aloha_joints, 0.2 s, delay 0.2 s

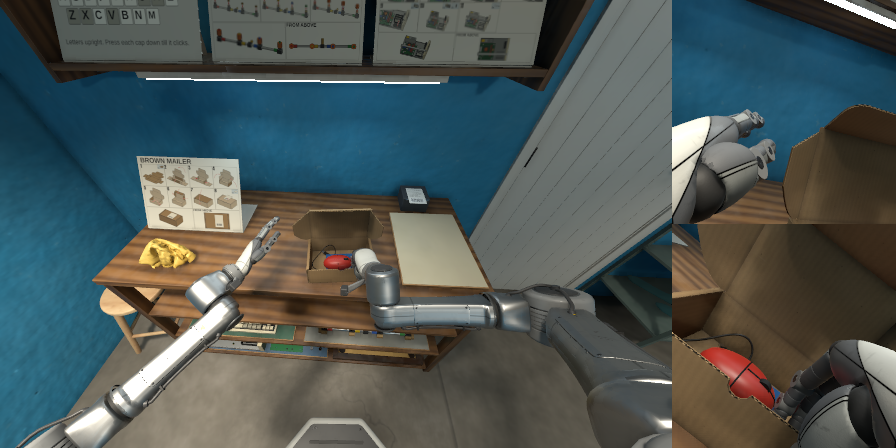R joints 42 40 -81 116 -5 -76 90, 571 -66 880, 24 3 -97, 96 12 24, 21, tips 15 32 134, 25 68 136, 6 69 136, -11 71 131. L joints 2 38 -30 113 13 -9 71, 589 167 958, 36 -81 -47, -88 -14 -44, 40, tips 30 -104 101, 29 -155 104, 5 -165 110, -19 -157 105. Torso joints 802. Base. Head 1 43. Camera 137 2 1506, 73 1 -69, 1 -100 0
[0.036, 0.666, -0.517, 1.970, 0.234, -0.165, 1.231, 0.38, 0.030, -0.104, 0.101, 0.029, -0.155, 0.104, 0.005, -0.165, 0.110, -0.019, -0.157, 0.105, 0.739, 0.694, -1.415, 2.026, -0.091, -1.323, 1.579, 0.20, 0.015, 0.032, 0.134, 0.025, 0.068, 0.136, 0.006, 0.069, 0.136, -0.011, 0.071, 0.131, 0.802, 0.000, 0.000, 0.000, 0.010, 0.753]

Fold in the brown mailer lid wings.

[0.036, 0.666, -0.517, 1.970, 0.234, -0.165, 1.231, 0.38, 0.030, -0.104, 0.101, 0.029, -0.154, 0.104, 0.005, -0.166, 0.110, -0.019, -0.157, 0.105, 0.739, 0.695, -1.415, 2.027, -0.091, -1.323, 1.579, 0.04, 0.017, 0.038, 0.134, 0.025, 0.057, 0.136, 0.006, 0.059, 0.136, -0.011, 0.063, 0.131, 0.802, 0.000, 0.000, 0.000, 0.009, 0.754]
